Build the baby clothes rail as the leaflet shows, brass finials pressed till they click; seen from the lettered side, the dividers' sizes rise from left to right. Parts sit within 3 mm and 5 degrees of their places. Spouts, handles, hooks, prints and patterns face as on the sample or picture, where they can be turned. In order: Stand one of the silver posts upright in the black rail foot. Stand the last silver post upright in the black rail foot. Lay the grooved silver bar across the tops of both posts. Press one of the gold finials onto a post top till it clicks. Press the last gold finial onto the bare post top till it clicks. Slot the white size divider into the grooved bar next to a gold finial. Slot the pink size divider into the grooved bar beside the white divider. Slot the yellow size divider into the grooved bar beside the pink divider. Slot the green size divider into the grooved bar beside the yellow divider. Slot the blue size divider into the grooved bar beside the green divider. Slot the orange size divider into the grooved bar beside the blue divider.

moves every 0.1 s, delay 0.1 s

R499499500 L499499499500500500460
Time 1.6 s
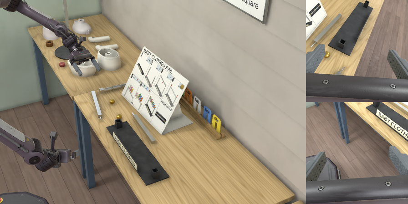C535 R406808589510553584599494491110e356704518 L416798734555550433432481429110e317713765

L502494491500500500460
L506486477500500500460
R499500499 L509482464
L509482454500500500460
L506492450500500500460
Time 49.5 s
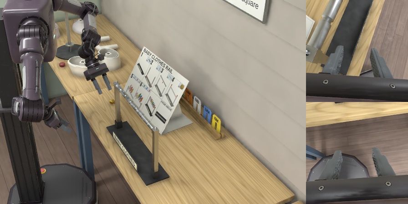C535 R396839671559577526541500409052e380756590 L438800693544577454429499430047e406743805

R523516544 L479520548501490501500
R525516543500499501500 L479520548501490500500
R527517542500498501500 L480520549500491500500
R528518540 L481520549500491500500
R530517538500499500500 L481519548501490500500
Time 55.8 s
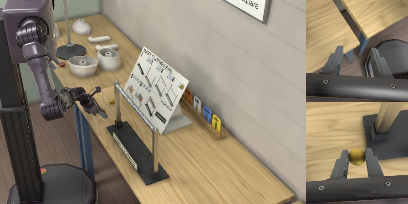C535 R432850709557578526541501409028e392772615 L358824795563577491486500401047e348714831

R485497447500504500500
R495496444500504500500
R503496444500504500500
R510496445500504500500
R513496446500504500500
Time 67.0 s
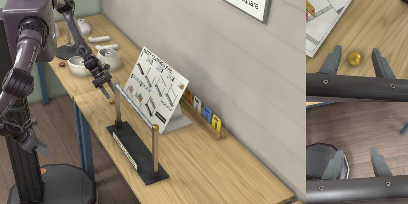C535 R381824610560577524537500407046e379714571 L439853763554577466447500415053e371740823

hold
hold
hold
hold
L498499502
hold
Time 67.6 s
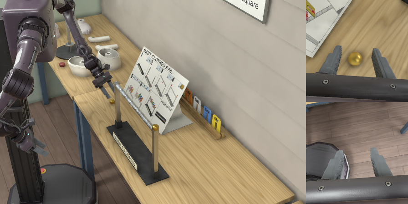C535 R381824609560577524537500407046e379714571 L439853763554577466447500415053e371740823

hold
hold
L500514500
L500527499
L500527499
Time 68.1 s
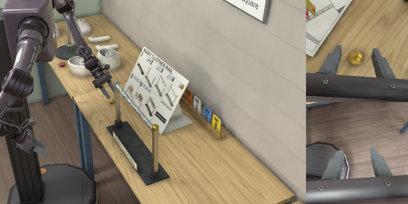C535 R381824609560577524537500407046e379714571 L439855764554577466447500415053e371741822

L500519501500500499500
L498510501
hold
hold
L500499500500500500460
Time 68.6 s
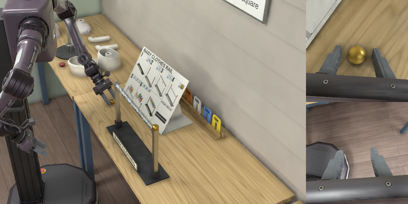C535 R381824609560577524537500407046e379714571 L439864764554577466447500415053e373747818

L500499500500500500460
L500499500500500500460
hold
L499500500500500500460
L499500500500500500466
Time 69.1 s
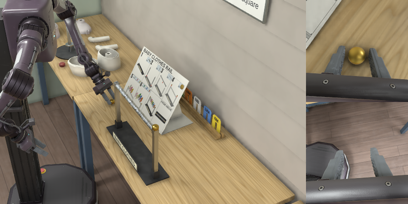C535 R381824609560577524537500407046e379714571 L439864763554577466447500415034e373747818

hold
hold
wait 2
L499484500
L500468499500501500500
L505459490500505500500
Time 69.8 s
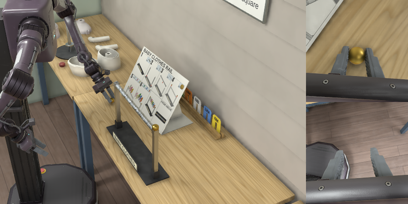C535 R381824609560577524537500407046e379714571 L439859763554577466447500415028e373746819

L510457478500508500500
L515458470500509500500e510484506
L516461465500509501500
L513462463501509501500
L510461463500508500500
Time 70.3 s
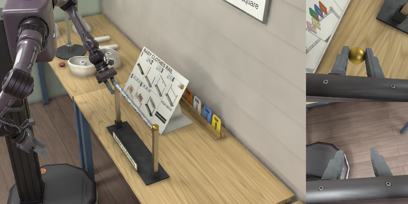C535 R381824609560577524537500407046e379714571 L446837749548578459435500424028e375736824

L506460464500508500500
L504458464500509500500
L502457465500509500500
L501457467499509500500
L499455469499509500500
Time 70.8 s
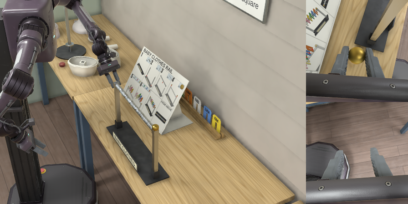C535 R381824609560577524537500407046e379714571 L449815729541578452423500436028e382733823

L497453472500509500500
L496451475500509500500
L496453478499509500500e521487495
L498467480499508500500e520491493
L500483483499506500500e517497491
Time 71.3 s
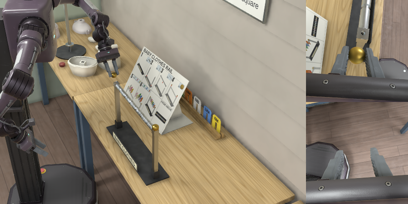C535 R381824609560576524537500407046e379714571 L448790715532577445414500450028e393729821

L501493490
L499498497
hold
hold
R498499501
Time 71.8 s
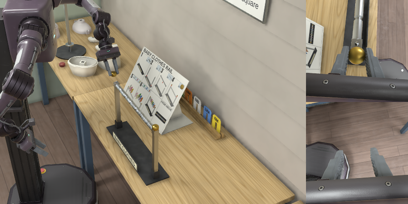C535 R381824609560577524537500407046e379714571 L449787711530577444412500453028e397728819

hold
L501500498
L503501493
L505501490
L505501489500500499500
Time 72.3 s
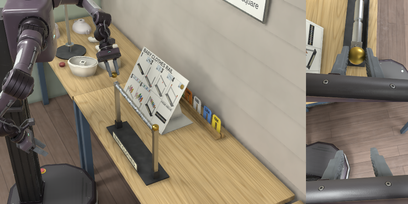C535 R380824609560577524537500407046e379714571 L450788709530577443412499453028e399729817

L504502489
L503504491
L502505495
L501504498
L499504501
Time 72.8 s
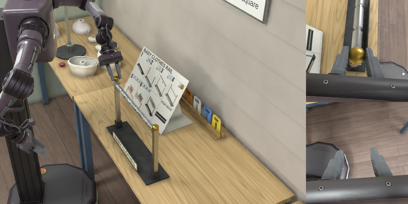C535 R381824609560577524537500407046e379714571 L453790704530577444412500453028e404731813

L498505501
L499505501
L499506501
L499506501
hold
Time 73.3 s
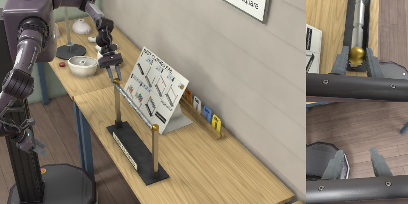C535 R380824609560577524537500407046e379714571 L453793704530577443412500453028e403733813

hold
hold
L499506501
L499510501
L498514502
L497516503
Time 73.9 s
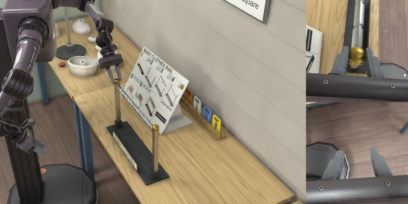C535 R380824609560576524537500407046e379714571 L453793703531576443412501453028e403733813

L498516503
hold
hold
L498511503
L498506503
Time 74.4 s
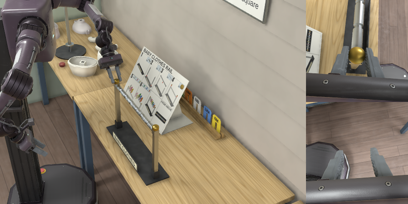C535 R380824609560576524537500407046e379714571 L453793703531575442412500453028e402733813

L499501502
L499497501
L499496501
hold
hold
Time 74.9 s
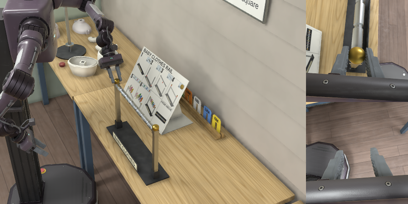C535 R381824609560577524537500407046e379714571 L453793704530576443412500453028e403733813

hold
hold
L498499502
L498501502501500500518
hold
L499500501
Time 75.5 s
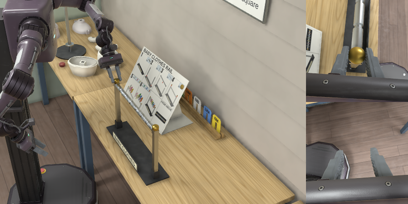C535 R381824609560577524537500407046e379714571 L453793704531576443412500453028e403733813

hold
hold
hold
hold
hold
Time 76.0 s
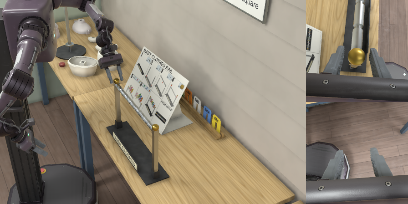C535 R380824609560577524537500407046e379714571 L453793704531577444412500453046e403733813

hold
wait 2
L498486501500500500478
L499472504
L502472517
L504481531
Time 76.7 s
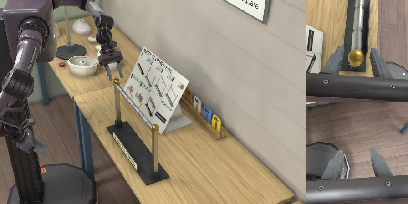C535 R381824609560577524537500407046e379714571 L453787704530577444412500453046e404730813

L506495542
L507508548
L506515548
L504516545
L502513535
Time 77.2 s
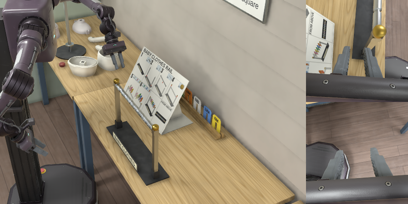C535 R380824609560577524537500407046e379714571 L456786726530577444412500453024e390724824

L501509525
L500505513
hold
hold
hold
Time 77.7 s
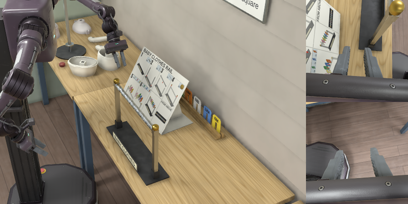C535 R380824609560577524537500407046e379714571 L457791738530577444412500453024e382722827

L499499500 B503500497
B510498487
B521496474
B532494461
B541493450
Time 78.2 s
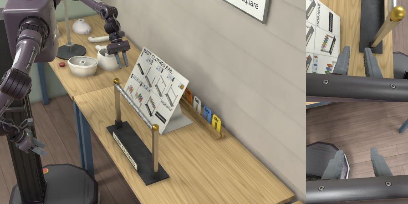C535 R380824608561576522534500406046e378714570 L461790733529577443410501456024e392722825

B546491442
B550490438
B550489438
B548490440
L496498500500500500500 B544491444
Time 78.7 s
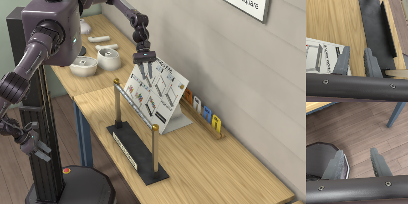C535 R387824600564577508512500401046e375714563 L493791705515577438403500477024e444722810

B538492452
L498499501 B529494464
B518497476
B508499489
hold
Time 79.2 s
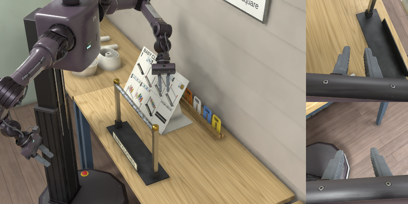C535 R389824593564577498497500400046e371714559 L511791679505577437400500492024e479722791

hold
hold
hold
hold
hold
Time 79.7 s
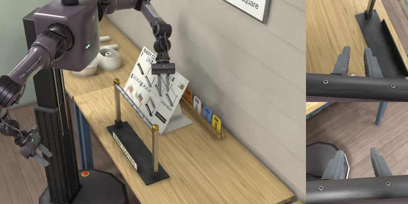C535 R388824593564576497496500400046e371714559 L510790679504577436400500493024e480722791

hold
hold
hold
L511497512500498500500
L524495523500497500500
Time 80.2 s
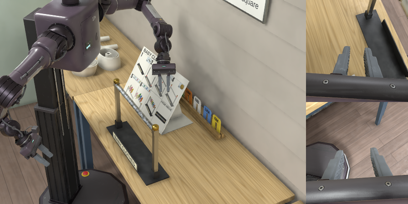C535 R389824593564576497496500400046e371714559 L511790678504577436400500493024e480722791

L533494531499496500500
L537493535499495500500
L540493536499494499500
L541493535499494499500
L541495534499494500500
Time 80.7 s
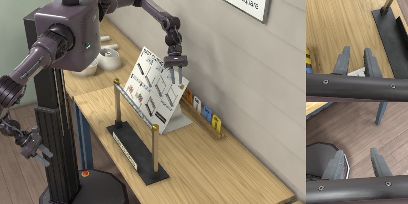C535 R389824593564577497496500400046e371714559 L529788695510576436401501485024e475718796

L540497534499494500500
L538504534499494499500
L534513535499493499500
L526525535499493500500
L519534534499493500500
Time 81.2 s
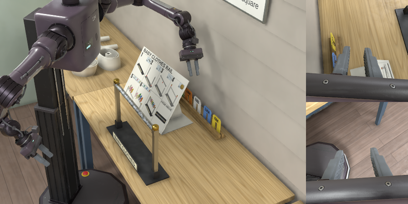C535 R389824593564577497496500400046e371714559 L550789713518575436404500473024e475717796

L512540531499493499500
L506544528499494499500
L502546526499495499500
L501546524499495499500
L501546523499495499500
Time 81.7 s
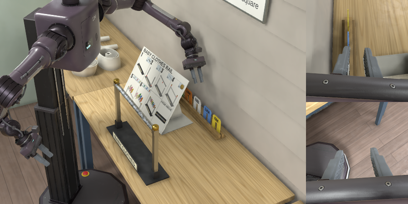C535 R389824593564577497496500400046e371714559 L557811730525573437407500463024e475723795

L501545521499495499500
L501536514499496500500
L500526508500497500500
L499513503500498499500
hold
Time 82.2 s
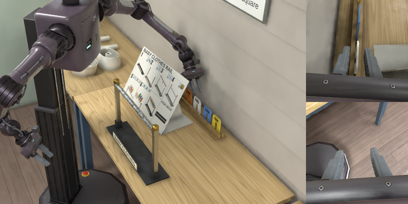C535 R389824593564577497496500400046e371714559 L558832739530572437410500456024e476733790

hold
hold
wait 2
L500499500
L500499499
hold
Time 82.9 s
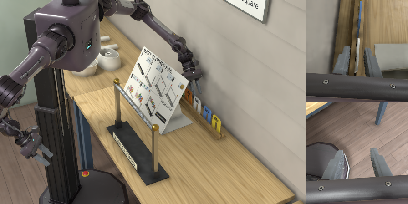C535 R389824593564577497496500400046e371714559 L557834739531572438411500455024e476734790

hold
hold
L501511495500499500500
L501521490
L500522491
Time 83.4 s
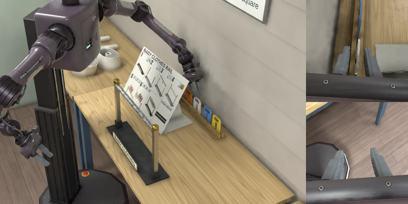C535 R389824593564577497496500400046e371714559 L558837738532572438411500454024e476735788

L500516497
L499509500
hold
hold
L499499500500500500497
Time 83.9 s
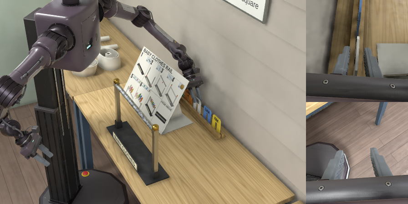C535 R389824593564577497496500400046e371714559 L558843736532572438411500454024e478740783

hold
hold
hold
L499499501500500500497
L499499501500500500497
L499499500500500500497
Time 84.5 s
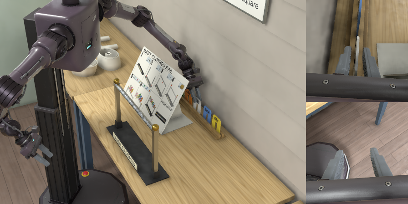C535 R389824593564577497496500400046e371714559 L558843736532572438411500454018e478740783

L500499500500500500497
L500499500500500500497
L499499500500500500497
L499499500500500500497
L499499501500500500497
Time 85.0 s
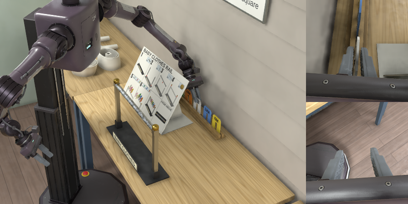C535 R389824593564577497496500400046e371714559 L558843736532572438411500454011e478740783

hold
L499500500500500500497
hold
hold
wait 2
L499484500
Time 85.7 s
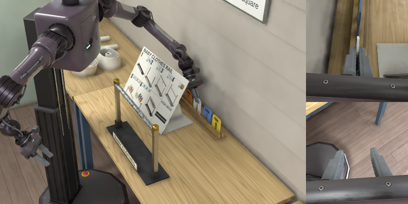C535 R389824593564577497496500400046e371714559 L558843736532572438411500454003e478740783

L499467499
L499454495501503500500
L497449490502506500500
L498446486503508500500
L497447484504509500500
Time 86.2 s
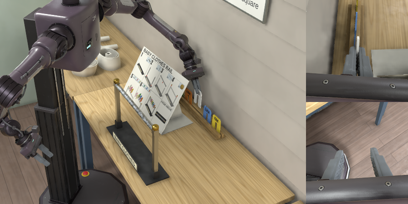C535 R389824593564577497496500400046e371714559 L558826734529573438409501458003e476730791

L497448482503510500500
L497448482503510501500
L497447482503511501500e509481497
L496447482503512500500
L493449480503512501500
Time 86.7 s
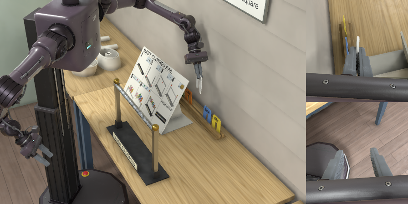C535 R389824593564577497496500400046e371714559 L557797725517577439403502476003e478718794

L489450477503513501500
L484453475503515501500
L479456473503517501500
L473462472503518501500
L467469471502519501500e513482487
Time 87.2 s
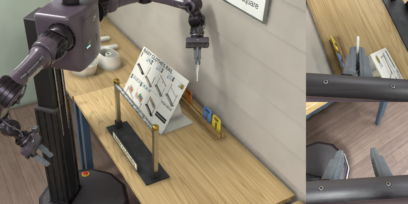C535 R389824593564577497496500400046e371714559 L550771712500581442400502502003e484711789

L461479471501519501500e509479490
L458486472501519502500e509479490
L454493473501519502500e508483490
L452497476500519502500e506489491
L448499479499519503500e505494494
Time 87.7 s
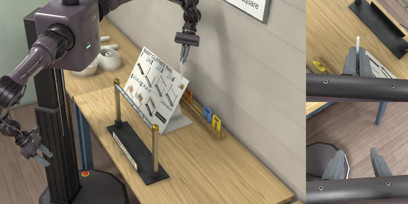C535 R389824593564576497496500400046e371714559 L529761696479583448407499537003e489701783

L446500483498518503500
L444501488497518503500
L443504493497517503500
L443505498497516503500
L443506503497515503500
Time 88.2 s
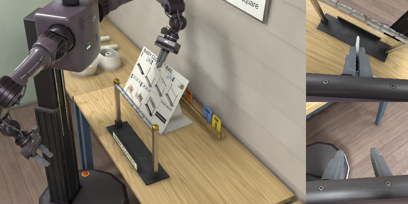C535 R389824593564577497496500400046e371714559 L500761687458580457425497567003e490701782

L444508506497513503500
L445510508496512503500
L445512509496513503500
L448514509496512503500
L462516507497509503500
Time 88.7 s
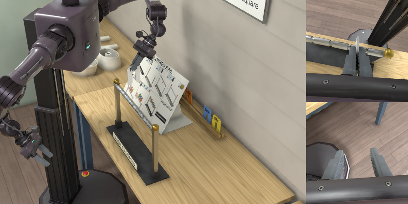C535 R389824593564577497496500400046e371714559 L469767689444575465445498584003e487705786

L477516505498506502500
L489510503
hold
L499500501
hold
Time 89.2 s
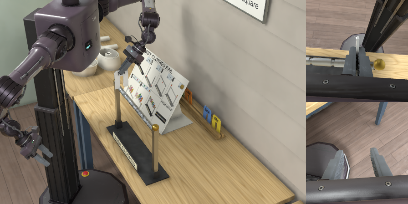C535 R389824593564577497496500400046e371714559 L457773691439572468453500589003e487709786

hold
hold
L500500502
L500501502
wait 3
L499507500
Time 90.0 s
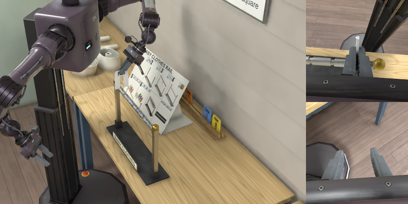C535 R389824593564577497496500400046e371714559 L457773691439572468453500588003e487709787

L499516499
L499521500
L499523501
L499527501
L499529501
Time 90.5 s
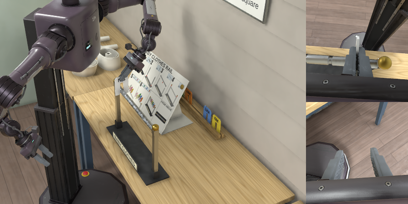C535 R389824593564577497496500400046e371714559 L457783690438572468453500589003e488712785

L499524502
L500515502500500499521
L500507501
hold
L499501501500500500500
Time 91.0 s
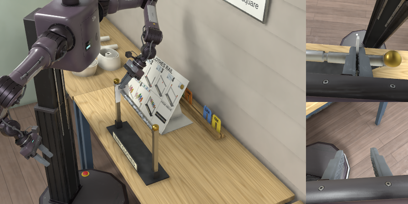C535 R389824593564577497496500400046e371714559 L457792690439572468454500589003e489717783

hold
hold
hold
hold
hold
